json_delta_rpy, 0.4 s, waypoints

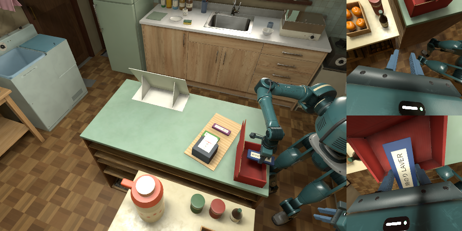R 451 -46 981, -1 -1 -100, -60 -80 1, 55. L 394 287 1027, 24 -51 -83, -91 -42 0, 30. Base. Camera 1062 375 1945, -18 -65 -74, -96 28 -1

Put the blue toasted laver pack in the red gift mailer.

{"right": {"position": {"x": 47.6, "y": 30.4, "z": -11.9}, "rotation": {"roll": 0.6, "pitch": -0.7, "yaw": 1.3}, "grip": 0.45}, "left": {"position": {"x": 0.0, "y": 0.1, "z": 0.2}, "rotation": {"roll": -0.1, "pitch": 0.0, "yaw": 0.0}}, "base": {"forward": -0.1, "left": -0.2, "turn_left": 0.0}}
